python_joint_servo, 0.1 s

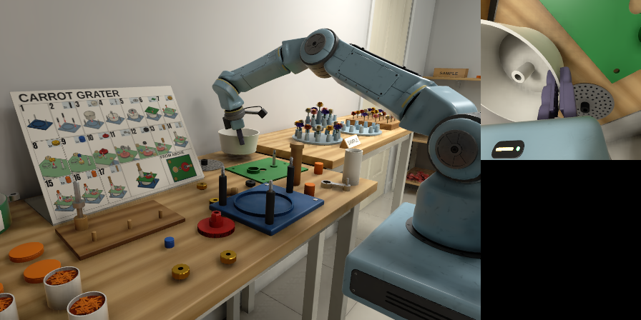R joints 19 62 30 58 -72 87 -59, 721 -132 80, -5 -30 -95, -75 64 -16, 4. Torso joints 508. Camera -3 691 328, 64 -72 -28, -75 -67 2
arm.servo_j([0.326, 1.083, 0.521, 1.004, -1.249, 1.520, -1.033])
arm.gripper.move(0.004)
torso.move(0.508)

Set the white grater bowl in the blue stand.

arm.servo_j([0.332, 0.960, 0.542, 1.214, -1.216, 1.483, -0.872])
arm.gripper.move(0.000)
